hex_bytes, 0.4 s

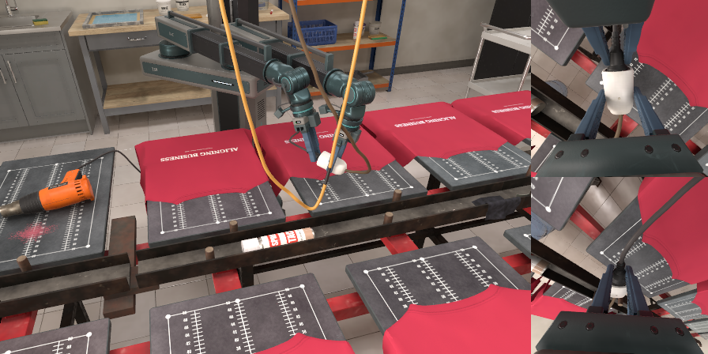R 143 613 1043, 28 94 -18, 54 0 84, 21. L 196 621 1009, -18 98 12, 52 -1 86, 49. Camera 741, -1 55 83, 100 2 0

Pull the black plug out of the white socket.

8B780679880278E804FFF7237F97E780679D80B83B
